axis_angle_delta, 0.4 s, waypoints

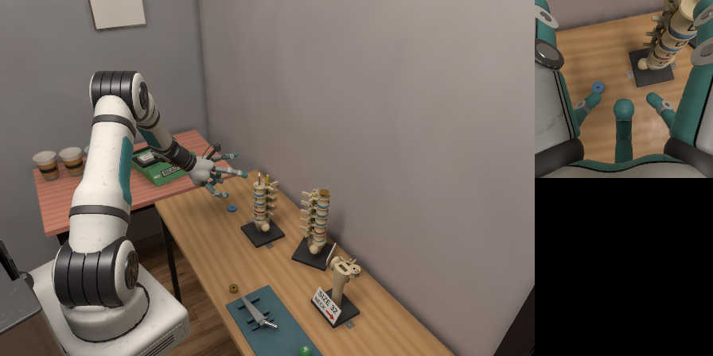R 621 332 182, 64 -32 -70, -77 -26 -58, 102, tips 0 -113 134, 103 -33 136, 25 35 146, 12 -17 93, -41 -13 147. Base. Camera -75 -541 963, 60 57 -56, 70 -72 1

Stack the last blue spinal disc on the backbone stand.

position: 6.1 5.6 -12.7; rotation: -0.10 -0.24 0.97 24.0; gripper: 10.2; index: -0.1 0.0 0.1; middle: 0.1 0.1 0.0; ring: 0.0 0.0 0.0; little: 0.0 0.0 0.0
base: 0.0 0.0 0.0
